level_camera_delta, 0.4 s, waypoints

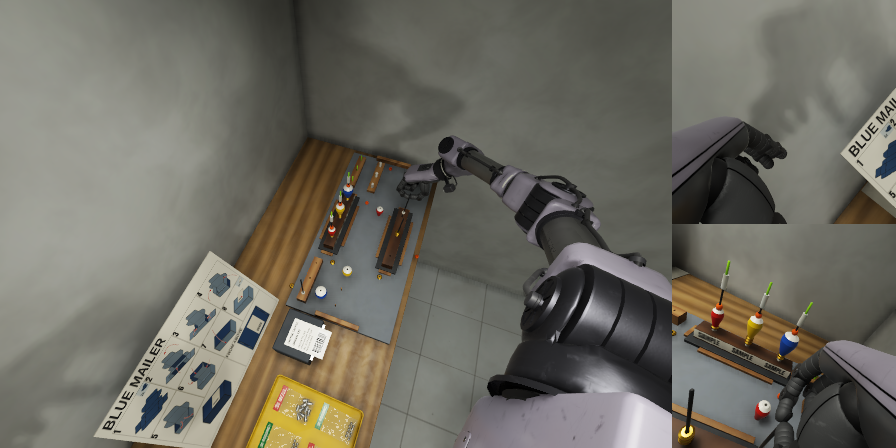R 234 820 566, -9 98 -15, -89 -1 45, 0, tips 15 37 108, 21 52 110, 5 44 70, -11 40 62, -27 38 56. L -434 592 -174, 0 100 0, 81 0 -58, 96, tips 15 12 123, 26 -105 124, 5 -106 125, -16 -106 122, -40 -102 103. Base. Head -54 60. Camera 987, 0 87 50, 100 0 0

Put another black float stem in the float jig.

R501519499501501500501t501503499i500497498m500500500r500500500l500500500 L500500500t500500500i500500500m500500500 B500500500
